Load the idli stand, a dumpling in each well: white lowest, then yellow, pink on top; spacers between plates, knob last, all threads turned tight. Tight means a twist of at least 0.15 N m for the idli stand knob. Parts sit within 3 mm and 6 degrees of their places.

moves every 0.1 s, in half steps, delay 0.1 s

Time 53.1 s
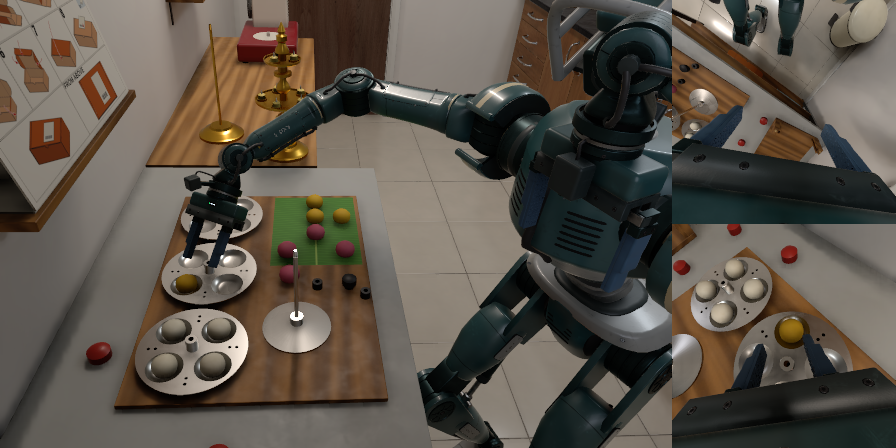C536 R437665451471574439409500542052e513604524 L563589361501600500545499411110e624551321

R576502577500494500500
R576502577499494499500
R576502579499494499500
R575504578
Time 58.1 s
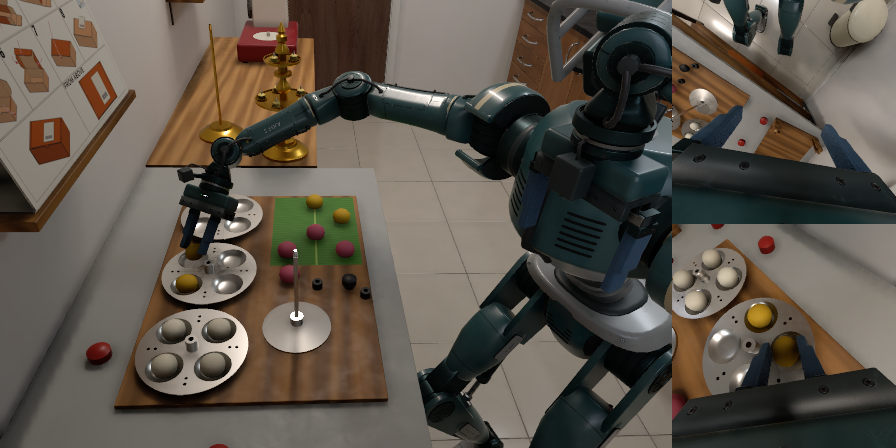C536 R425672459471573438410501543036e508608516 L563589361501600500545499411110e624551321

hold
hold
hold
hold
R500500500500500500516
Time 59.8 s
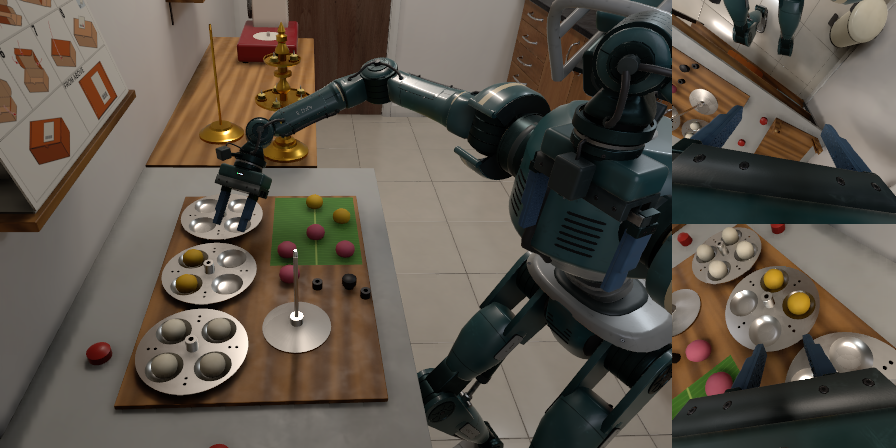C536 R446666480473573437408499540052e529605541 L563589361501600500545499411110e624551321

R575502572499496499500
R575502572500494497500
R575504572501494499500e583516539
R575504572500494500500e587522535
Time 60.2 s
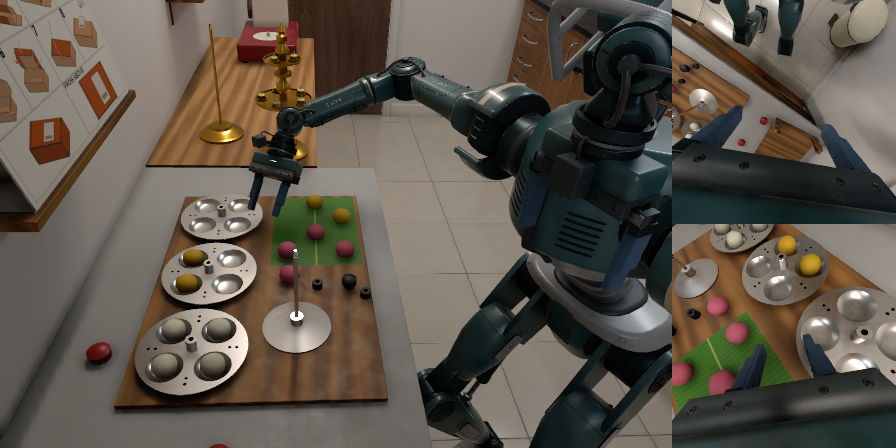C536 R463666496475573437407500537052e547608551 L563589361501600500545499411110e624551321

R575502572500494500500e583522527
R574502571e580518520
R574502571500496500500
R565502560500494500500
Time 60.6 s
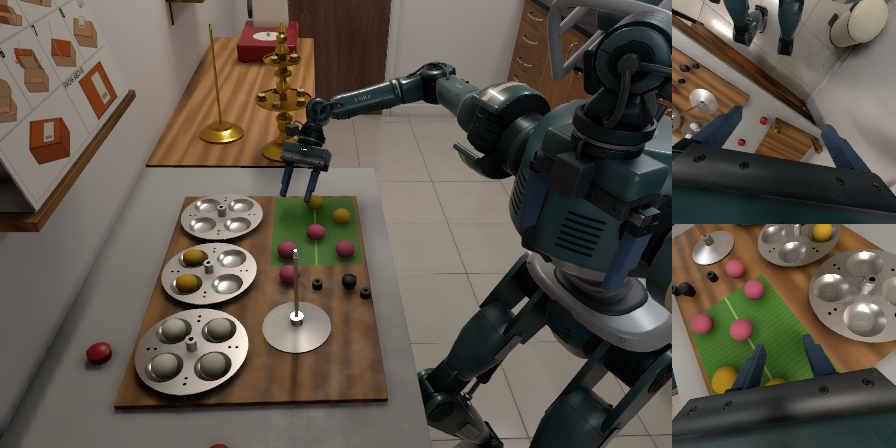C536 R480667512476573436406499533052e566612556 L563589361501600500545499411110e624551321

R546502545
R527500527
hold
hold
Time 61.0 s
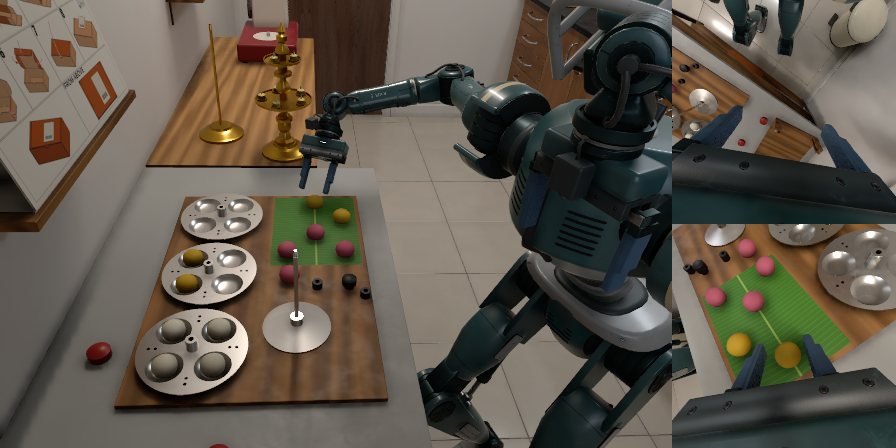C536 R487667519478573436405499532052e573613557 L564589361501600500545499411110e624551321

hold
R500502500
R500508500
R500522500
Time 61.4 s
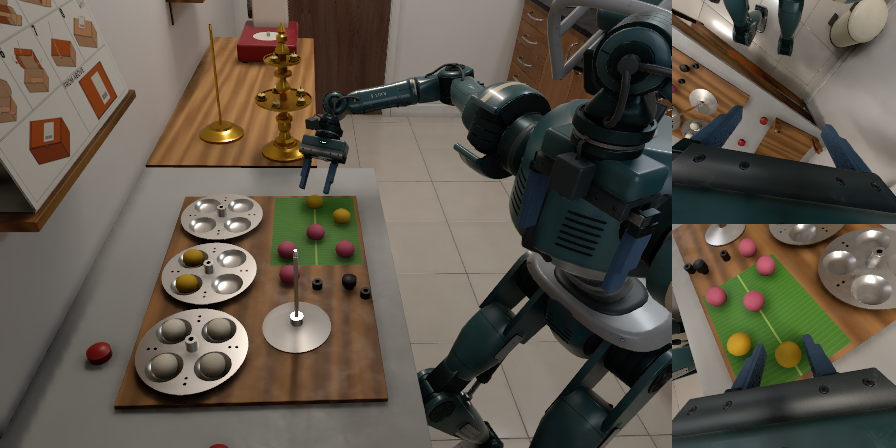C536 R487668519478573436405499532052e573613557 L564589361501600500545499411110e624551321

R500530500
R499534501
R497526500
hold
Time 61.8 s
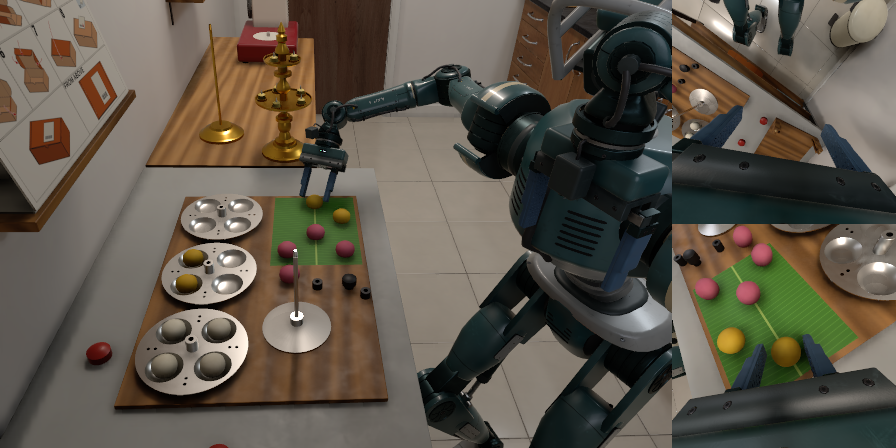C536 R487674519478573436405499532052e571613556 L563589361501600500545499411110e624551321

hold
hold
R501500501499500499483
hold
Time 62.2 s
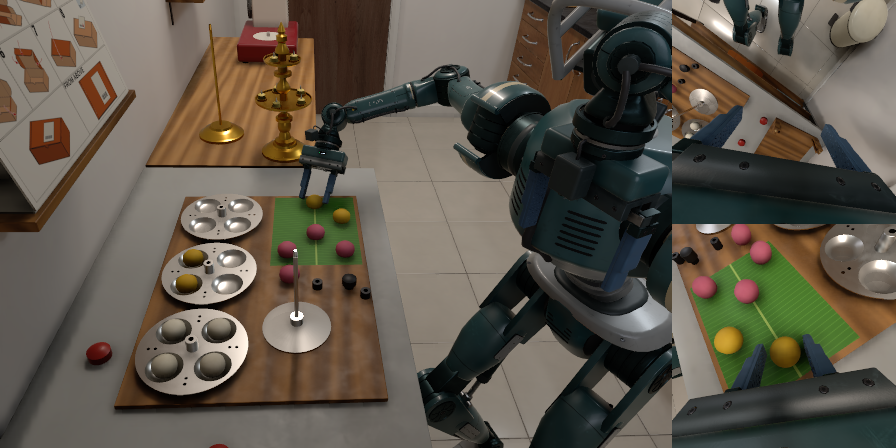C536 R487675519478573435405500532051e571613556 L563589361501600500545499411110e624551321

hold
hold
hold
hold
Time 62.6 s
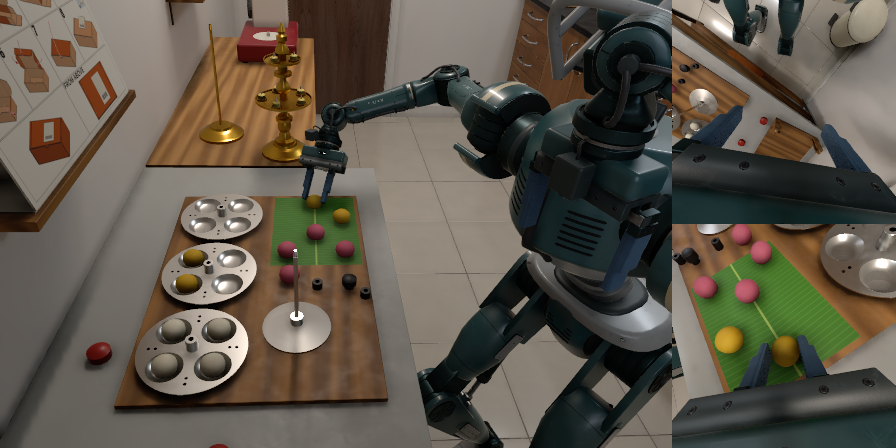C536 R487675519478573435405500532037e571613556 L563589361501600500545499411110e624551321

R499492499e503506500
R498476494
R490466477
R475466448
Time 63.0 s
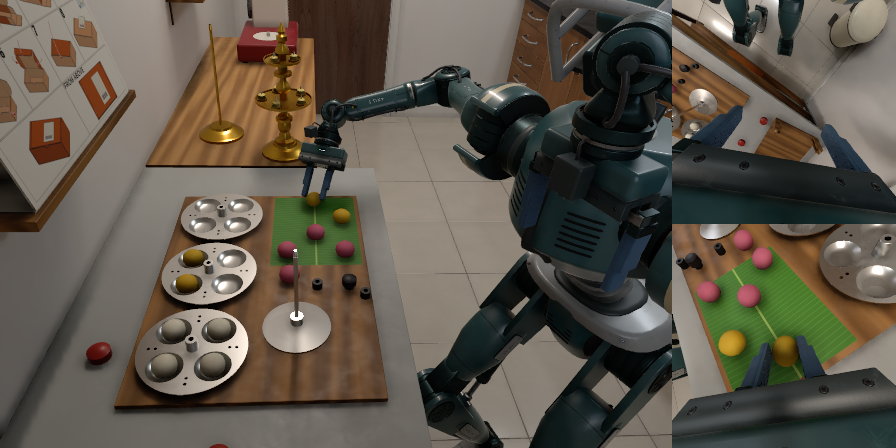C536 R486670517478573435405500532036e571613557 L564589361501600500545499411110e624551321

R460476425
R457492415
R456498411
R454500410
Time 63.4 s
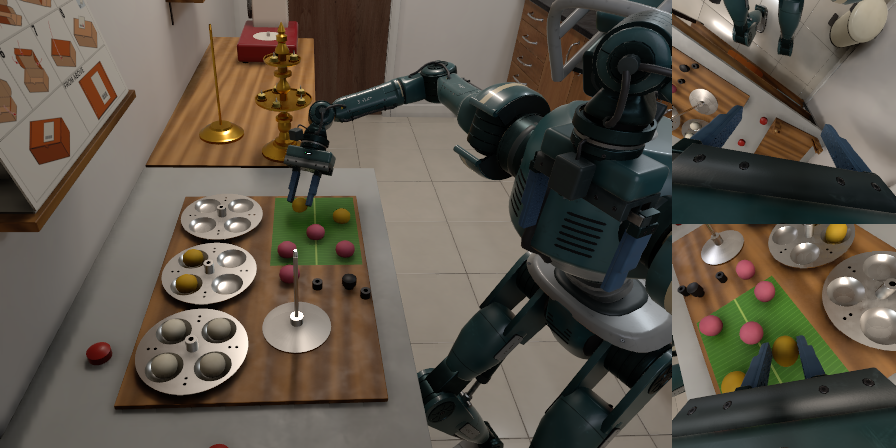C536 R476667499478573435405500532036e558610555 L563589361501600500545499411110e624551321

R454500410
R456500411501500501500
R454500410
R453500411
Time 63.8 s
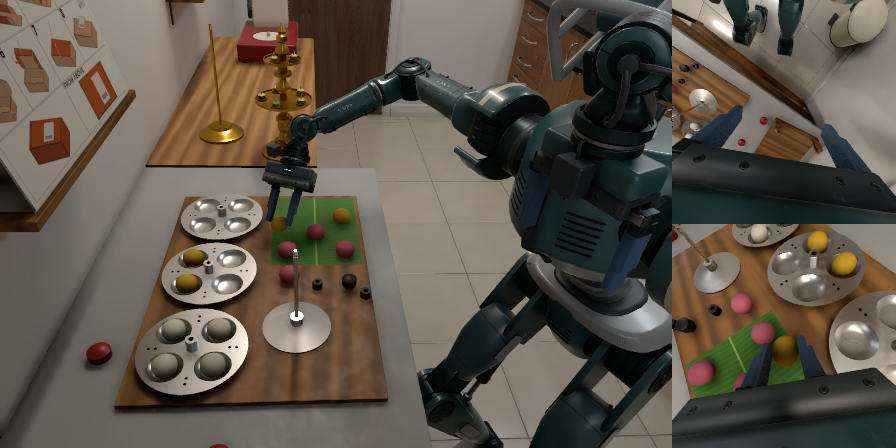C536 R466667479478574436405500531036e541607549 L564589361501600500545499411110e624551321

R454500412
R454498412e425484446 Le501500499
R454500412
R453498411
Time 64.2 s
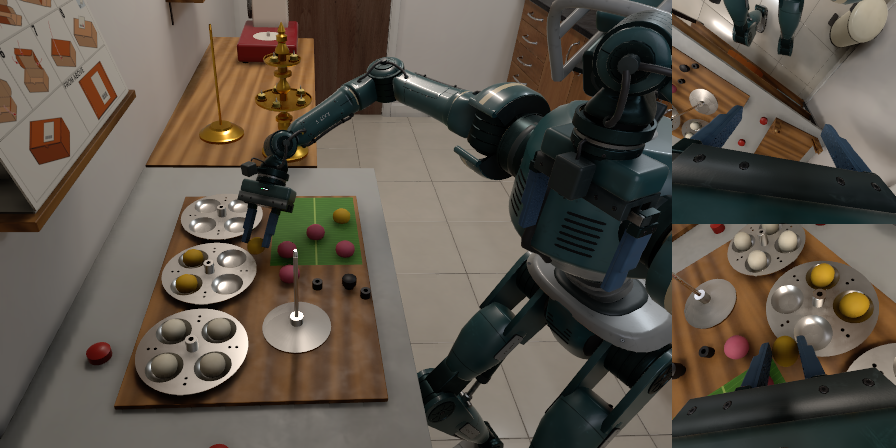C536 R455667459478573436405500531036e525604537 L563589361501600500545499411110e624551321

R457506413
R459512421
R469522442
R483530469
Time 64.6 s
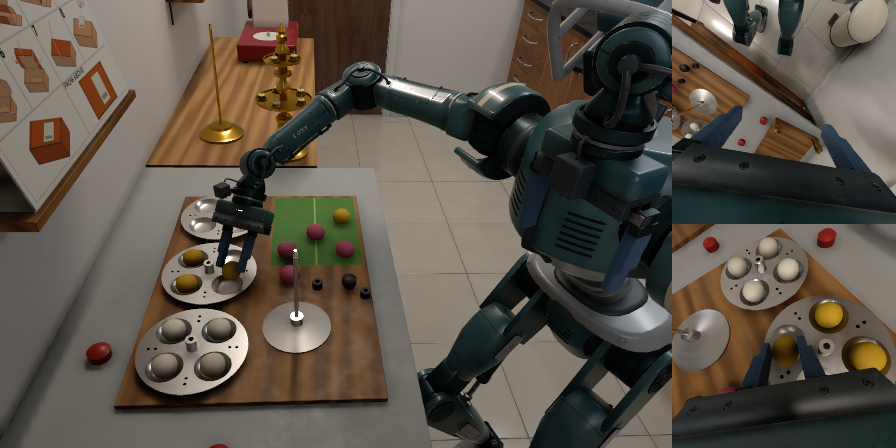C536 R447670442479574436405500531036e512604523 L563589361501600500545499411110e624551321

R495528491
hold
hold
hold
